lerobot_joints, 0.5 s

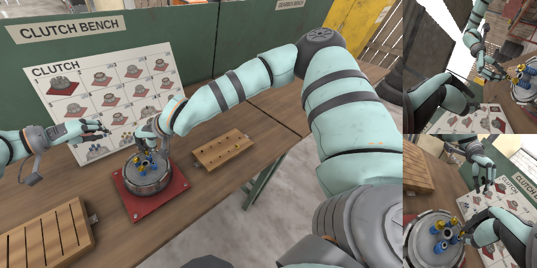R joints 101 61 -102 121 59 -44 81, 475 -77 141, 9 7 -99, 79 61 11, 2, tips 13 31 104, 20 47 105, 5 44 105. L joints 47 31 -23 89 121 -63 -53, 539 21 195, 31 -65 -70, 11 75 -65, 5, tips 13 -27 105, 13 -52 106, 6 -37 62. Torso joints 270. Base. Head -29 41. Camera 118 -41 550, 60 -37 -71, -48 -87 5
{"right_j1.pos": 101.5, "right_j2.pos": 61.3, "right_j3.pos": -102.2, "right_j4.pos": 121.1, "right_j5.pos": 59.0, "right_j6.pos": -43.6, "right_j7.pos": 81.4, "right_grip.pos": 2, "right_thumb_x.pos": 12.7, "right_thumb_y.pos": 31.4, "right_thumb_z.pos": 103.9, "right_index_x.pos": 20.1, "right_index_y.pos": 47.0, "right_index_z.pos": 105.1, "right_middle_x.pos": 5.1, "right_middle_y.pos": 44.2, "right_middle_z.pos": 105.1, "left_j1.pos": 47.2, "left_j2.pos": 31.1, "left_j3.pos": -22.9, "left_j4.pos": 89.4, "left_j5.pos": 121.4, "left_j6.pos": -63.2, "left_j7.pos": -52.6, "left_grip.pos": 6, "left_thumb_x.pos": 12.8, "left_thumb_y.pos": -27.1, "left_thumb_z.pos": 104.5, "left_index_x.pos": 12.8, "left_index_y.pos": -51.9, "left_index_z.pos": 105.7, "left_middle_x.pos": 5.6, "left_middle_y.pos": -36.5, "left_middle_z.pos": 62.1, "t1.pos": 270.4, "forward.pos": 0.0, "left.pos": 0.0, "turn_left.pos": 0.0, "pan.pos": -29.2, "tilt.pos": 40.5}

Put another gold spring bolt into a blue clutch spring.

{"right_j1.pos": 100.5, "right_j2.pos": 60.9, "right_j3.pos": -101.7, "right_j4.pos": 121.8, "right_j5.pos": 56.3, "right_j6.pos": -46.0, "right_j7.pos": 83.4, "right_grip.pos": 0, "right_thumb_x.pos": 12.4, "right_thumb_y.pos": 39.6, "right_thumb_z.pos": 101.0, "right_index_x.pos": 19.1, "right_index_y.pos": 43.3, "right_index_z.pos": 103.6, "right_middle_x.pos": 4.9, "right_middle_y.pos": 40.8, "right_middle_z.pos": 103.6, "left_j1.pos": 47.2, "left_j2.pos": 31.1, "left_j3.pos": -22.9, "left_j4.pos": 89.4, "left_j5.pos": 121.4, "left_j6.pos": -63.2, "left_j7.pos": -52.6, "left_grip.pos": 6, "left_thumb_x.pos": 12.8, "left_thumb_y.pos": -27.5, "left_thumb_z.pos": 104.6, "left_index_x.pos": 12.5, "left_index_y.pos": -52.4, "left_index_z.pos": 105.6, "left_middle_x.pos": 5.5, "left_middle_y.pos": -36.5, "left_middle_z.pos": 61.9, "t1.pos": 270.4, "forward.pos": 0.2, "left.pos": -0.1, "turn_left.pos": 0.0, "pan.pos": -29.1, "tilt.pos": 40.5}
